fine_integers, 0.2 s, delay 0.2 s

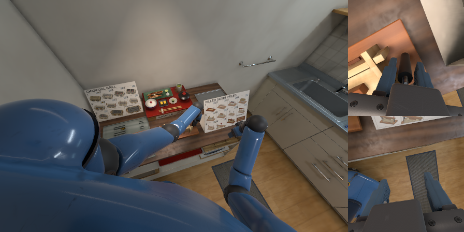R 550 -180 1108, 30 2 -95, 63 -76 18, 64. L 656 96 917, 12 1 -99, 6 -100 0, 34. Base. Head 24 54. Camera 97 30 1742, 54 24 -81, 41 -91 0
55016,-17958,110808,28315,10569,4464,6431,65641,9552,91737,-31274,-897,-1905,3384,0,0,0,4196,9428

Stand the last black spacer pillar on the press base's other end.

55014,-17950,110819,28308,10565,4488,6431,65644,9637,94718,-31271,-890,-1924,3384,2,9,1,4191,9426
